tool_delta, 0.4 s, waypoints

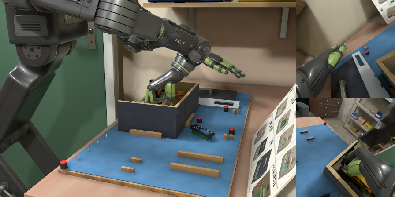R 35 322 907, -1 98 -17, -100 -1 2, 3, tips 15 38 125, 24 53 126, 7 59 126, -10 41 60, -21 41 55. L 248 301 1196, 17 98 -6, -93 18 33, 29, tips 61 -101 75, 26 -139 102, 4 -152 104, -17 -139 104, -40 -119 89. Base. Camera 390, 0 29 96, 100 1 0

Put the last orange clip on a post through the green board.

R500500500500500500497t501506498i499496499m500497499r500500500l500500500 L500500500500500500471t467551510i491591523m503608476r507600469l517581486 B500500500
